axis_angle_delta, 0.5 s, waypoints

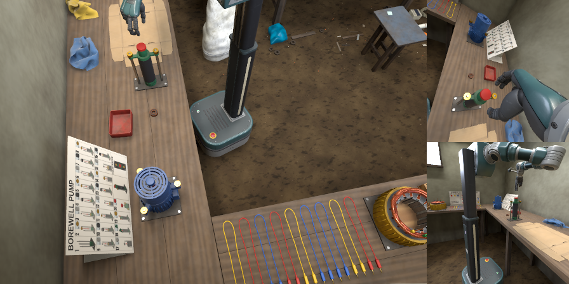R 390 -87 1147, -1 0 -100, 72 69 0, 58, tips 15 11 124, 24 84 125, 6 83 125, -10 40 66, -22 39 60. Base. Camera 603 884 2036, -23 -37 -90, -88 48 3

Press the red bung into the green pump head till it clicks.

position: -0.9 -0.9 1.9; rotation: -0.16 0.87 0.47 0.2; gripper: 5.7; thumb: 0.0 0.0 0.0; index: -0.1 0.0 0.0; middle: 0.0 0.0 0.0; ring: 0.0 0.0 0.0; little: 0.0 0.0 0.0
base: 0.0 0.0 0.0
